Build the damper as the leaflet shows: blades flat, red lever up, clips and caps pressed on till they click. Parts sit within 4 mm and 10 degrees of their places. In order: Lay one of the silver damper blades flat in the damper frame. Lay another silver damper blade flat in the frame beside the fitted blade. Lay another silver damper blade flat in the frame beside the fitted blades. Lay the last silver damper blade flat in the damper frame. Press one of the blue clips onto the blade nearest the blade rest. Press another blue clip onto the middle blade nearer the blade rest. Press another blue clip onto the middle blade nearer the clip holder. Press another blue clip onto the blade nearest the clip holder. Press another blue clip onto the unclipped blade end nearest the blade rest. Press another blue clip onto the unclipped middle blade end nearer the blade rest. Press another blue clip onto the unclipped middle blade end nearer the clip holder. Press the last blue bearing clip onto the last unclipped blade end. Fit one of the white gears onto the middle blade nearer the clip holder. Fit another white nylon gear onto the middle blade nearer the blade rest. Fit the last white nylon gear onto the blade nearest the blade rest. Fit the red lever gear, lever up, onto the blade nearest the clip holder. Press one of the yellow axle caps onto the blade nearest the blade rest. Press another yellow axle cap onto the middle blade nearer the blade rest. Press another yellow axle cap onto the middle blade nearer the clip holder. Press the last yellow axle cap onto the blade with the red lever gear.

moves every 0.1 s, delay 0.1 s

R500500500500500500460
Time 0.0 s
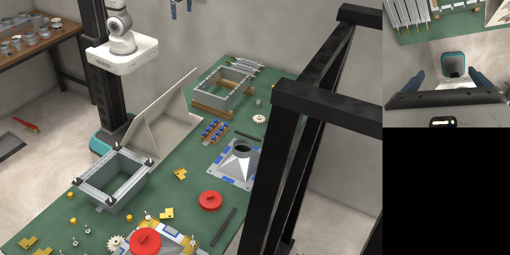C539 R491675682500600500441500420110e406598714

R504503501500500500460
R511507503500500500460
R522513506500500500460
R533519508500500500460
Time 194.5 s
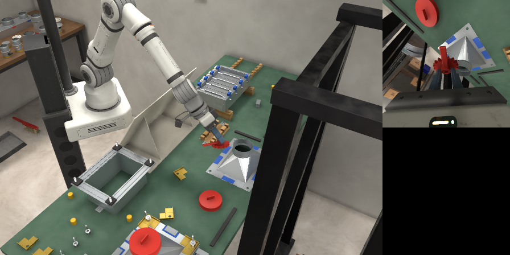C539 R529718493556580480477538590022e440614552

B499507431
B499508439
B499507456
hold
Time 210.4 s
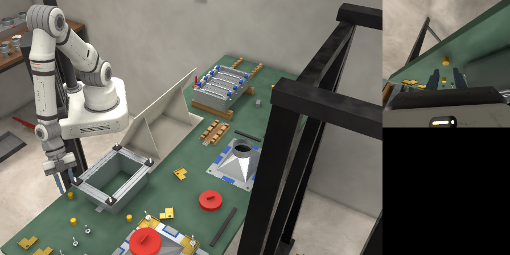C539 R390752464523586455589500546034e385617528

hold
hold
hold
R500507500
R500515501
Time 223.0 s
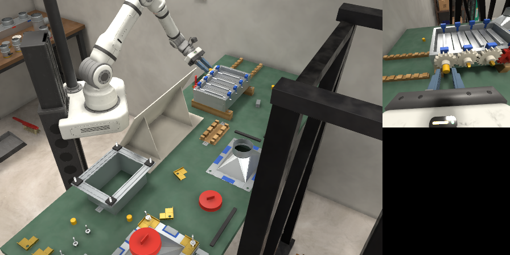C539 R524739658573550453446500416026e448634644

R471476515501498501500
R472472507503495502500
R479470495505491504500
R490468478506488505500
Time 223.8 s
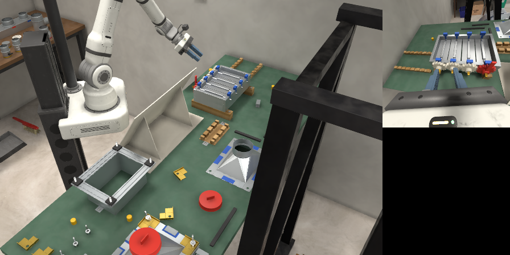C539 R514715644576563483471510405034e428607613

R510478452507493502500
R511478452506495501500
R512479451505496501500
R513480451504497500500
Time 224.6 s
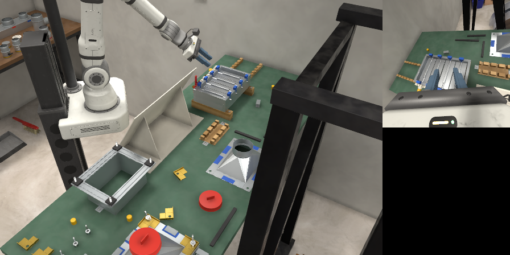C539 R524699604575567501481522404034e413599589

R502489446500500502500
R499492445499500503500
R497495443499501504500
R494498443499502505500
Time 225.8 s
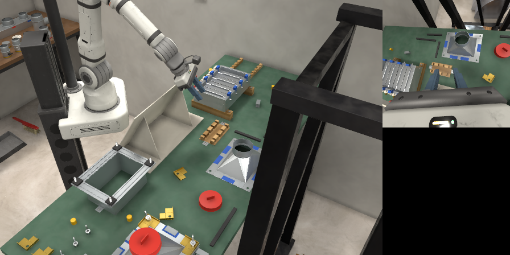C539 R510698532552586499472516405034e413600576

R468510454502503511500
R465512456503503511500
R463512458503503512500
R461512459504504512500
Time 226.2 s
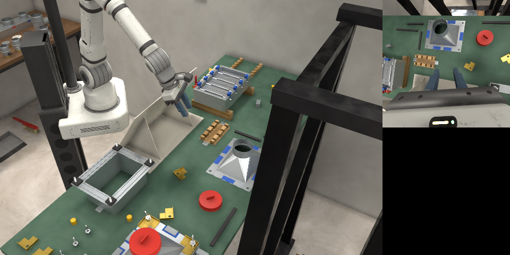C539 R497702515539592501466515407034e415601570

R460512461504504512500
R458512463505504512500
R457511465505504512500
R456512466505505511500
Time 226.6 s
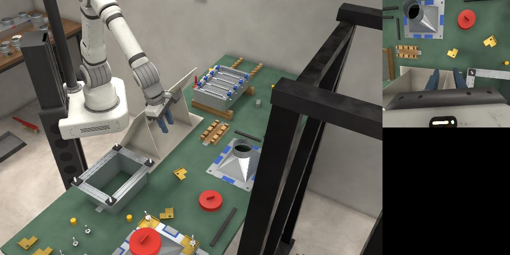C539 R479707498523597506459515410034e418603561

R455512468506505511500
R454511469506505511500
R454511469506505511500
R453511470506505511500
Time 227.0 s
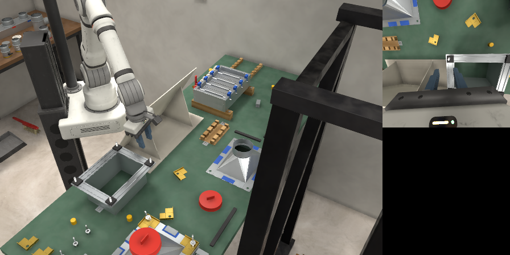C539 R457712482506599514449515416034e418608546

R453512470506505511500
R454512470506505511500
R455512470506505511500
R455512469506505511500
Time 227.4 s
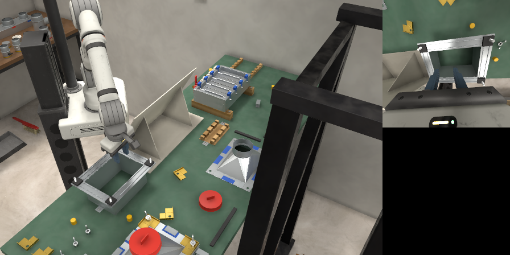C539 R437717468492597523440514421034e416615532

R455513469505505511500
R456516469504505511500
R457518469504505510500
R459521469504505510500
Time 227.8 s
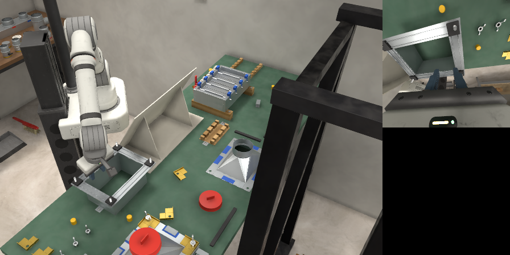C539 R418723455479593531432510427034e413626517

R460524469503504510500
R464530470502504509500
R469535473501503508500
R477539479500502506500
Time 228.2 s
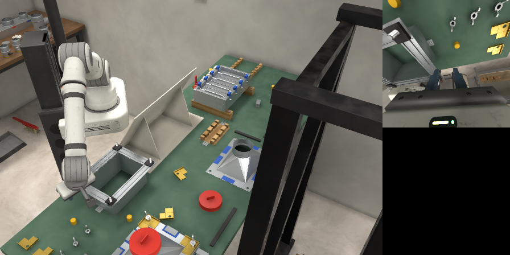C539 R404734443470588536427504431034e410638506

R485540486500501504500
R492533493
R498524497499500501500
R500514500
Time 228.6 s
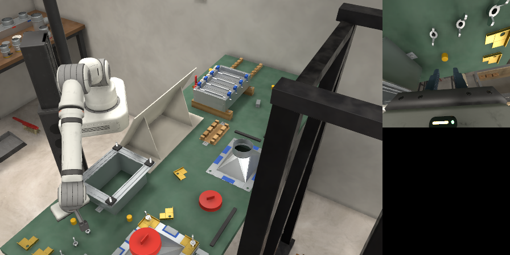C539 R398750437466587537426500433034e409653496

R501508500
R501504500500500500500
hold
hold
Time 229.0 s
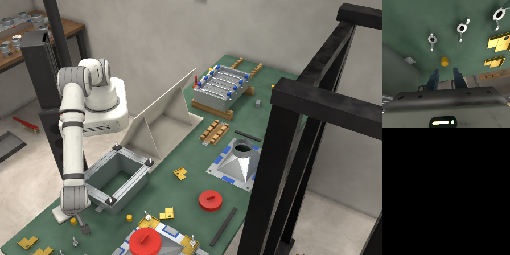C539 R398752438466587537426500433034e409654495

R500499500
hold
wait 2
R500507500
R501515501
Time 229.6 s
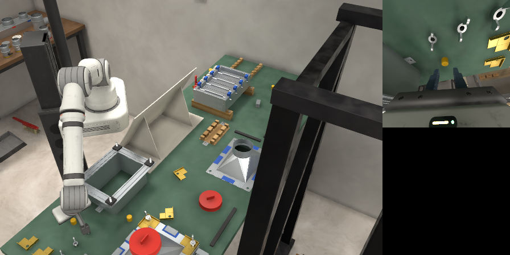C539 R398752437466587537426500433034e409654495

R501518501
R501515501
R500509500
R500503500
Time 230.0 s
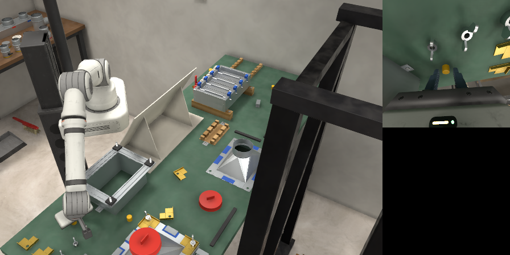C539 R399759438466587537426500433034e409658494

hold
R500499500500500500466
hold
hold
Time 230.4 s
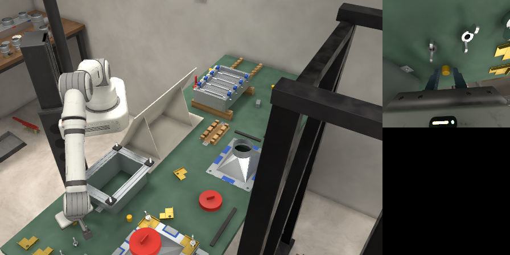C539 R398759438466587537426500433029e409658494

hold
hold
hold
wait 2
R500492501
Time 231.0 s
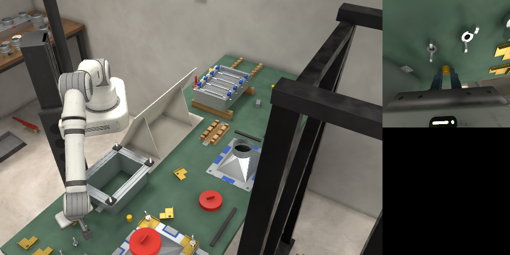C539 R398759438466587537426500433018e409658494

R501481501
R503467503500500499500
R506457505
R511452511500499498500
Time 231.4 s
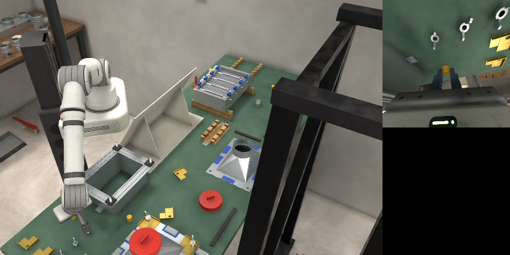C539 R399749439467587537426500433018e409653496

R517452516500499497500
R523455522500499496500
R527460525500498495500
R532465528499498494500
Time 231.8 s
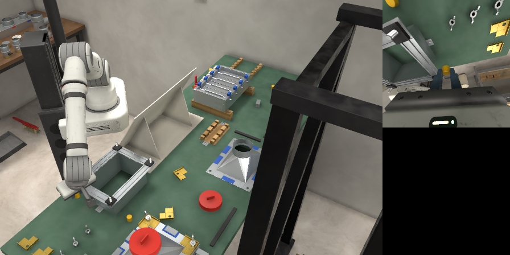C539 R407729446470589536428503431018e411638506

R534469530499498494500
R537473532498497494500
R539476533498497493500
R540479533498497492500
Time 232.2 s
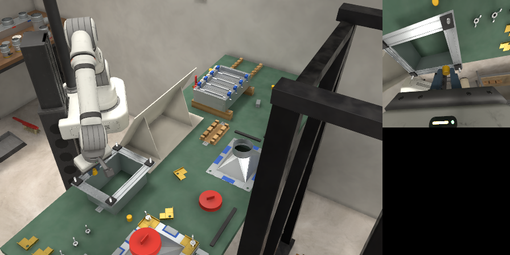C539 R422717460477592532431508428018e414624520

R540481533498497492500
R541484533497496492500
R543486533497496492500
R544487533497496492500
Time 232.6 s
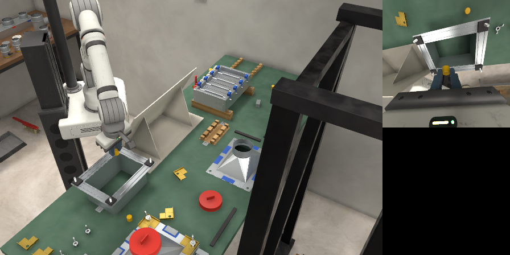C539 R442708477487596526437513423018e418612538

R544487533497496492500
R544488533496496491500
R544489533496495491500
R543490534497495491500
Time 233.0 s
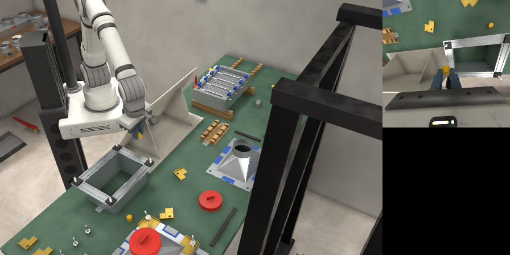C539 R460703491497598520444516418018e419606551

R543491534497495491500
R543491535497495490500
R543492536498496490500
R542492538498496490500
